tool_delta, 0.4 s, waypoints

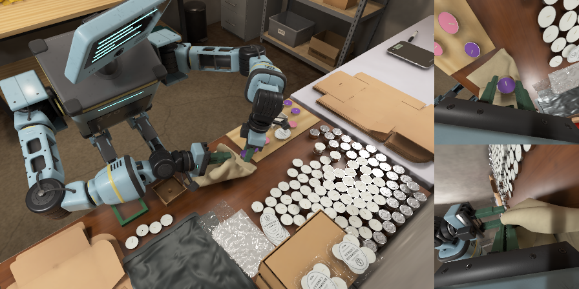R 19 683 536, 92 25 31, -24 97 -8, 3. L 88 689 554, -20 98 -7, -8 -8 -99, 36. Base. Camera 789, -1 76 65, 100 2 0

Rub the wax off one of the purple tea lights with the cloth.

R500500500500500500501 L561444490501504490495 B500500500
